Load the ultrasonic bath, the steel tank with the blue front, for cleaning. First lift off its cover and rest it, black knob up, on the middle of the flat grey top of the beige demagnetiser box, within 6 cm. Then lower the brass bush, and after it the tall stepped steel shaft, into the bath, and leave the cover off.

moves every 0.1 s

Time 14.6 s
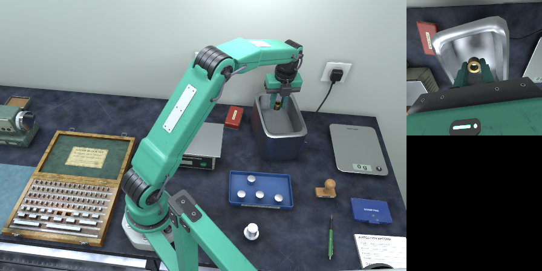C550 R565702453500600500600500510027

R501550503
R500537500
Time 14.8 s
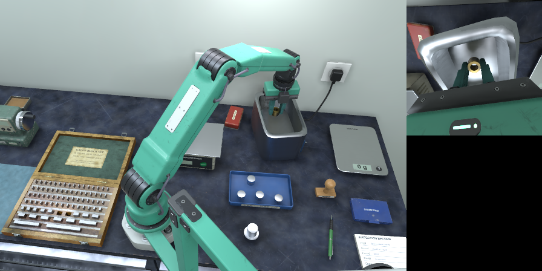C550 R565709453500600500600500510027

R499527499
R500516499
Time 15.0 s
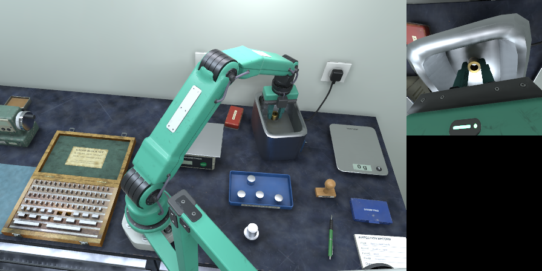C550 R565714453500600500600500510027

R500508500
hold
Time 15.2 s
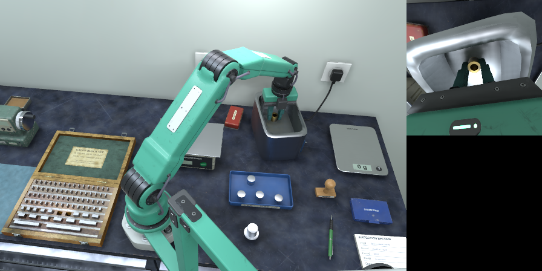C550 R565715453500600500600500510027

R500501500
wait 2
R500501500500500500517
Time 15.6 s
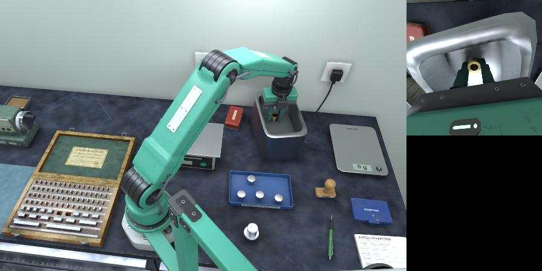C550 R565715453500600500600500510027

hold
hold
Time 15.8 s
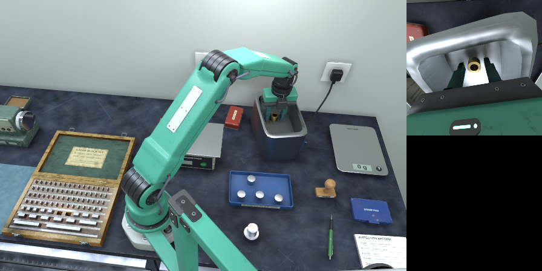C550 R565715453500600500600500510044

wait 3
R500489500
R500477500
